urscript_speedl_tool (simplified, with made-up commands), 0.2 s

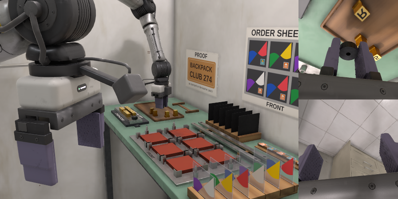R -105 156 338, 0 100 0, -35 0 -94, 94. L 53 374 1330, 0 100 0, 60 0 80, 27. Base. Camera 1326, 0 25 97, 100 2 0

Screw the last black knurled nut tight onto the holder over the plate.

right: speedl(in_tool([0.000, 0.000, 0.000, 0.00, 0.00, 0.00]), a=5)
right: rq_move(0)
left: speedl(in_tool([0.221, -0.018, -0.016, 0.03, -0.03, -0.87]), a=5)
left: rq_move(255)
set_base([0.000, 0.000, 0.00])
